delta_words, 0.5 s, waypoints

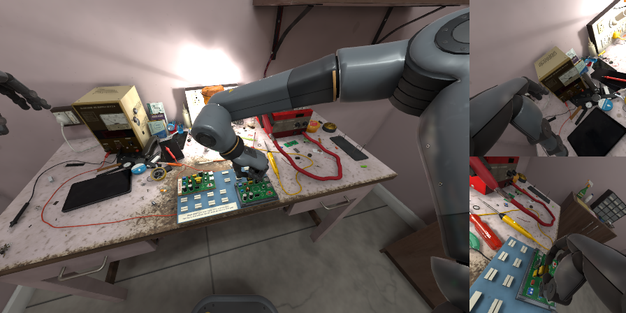R 50 379 315, -1 100 1, 100 1 8, 7, tips 17 29 108, 25 61 109, 6 45 64, -13 42 57. L -500 180 335, 0 100 -1, 21 -1 -98, 96, tips 17 13 122, 29 -106 123, 6 -107 125, -18 -107 121. Base. Head 0 43. Camera 464, 0 68 73, 100 0 0

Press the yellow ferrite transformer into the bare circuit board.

R right 23 down 26 near 18 tipnear 1 close 7t501506497i500495497m500500501r500500500 L right 0 B500500500
